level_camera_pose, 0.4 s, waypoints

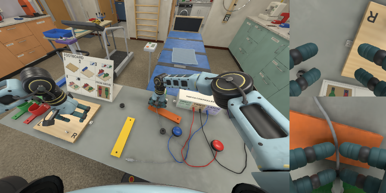R 87 564 398, -3 99 -12, -96 0 28, 3, tips 19 -10 108, 19 9 107, -19 10 107, -19 -10 107. L -311 405 221, 1 100 0, -100 1 2, 44, tips 19 30 114, 19 -30 114, -19 -30 114, -19 30 114. Base. Camera 586, 0 75 66, 100 0 0
R522641349497599488404500528003t500500500i500500500m500500500r500500500 L422601305501600500400501502044t500500500i500500500m500500500r500500500 B500500500

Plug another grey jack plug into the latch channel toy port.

R522641349497599489404500528019t500494501i500508501m500508502r500493501 L422601305500600499400500502044
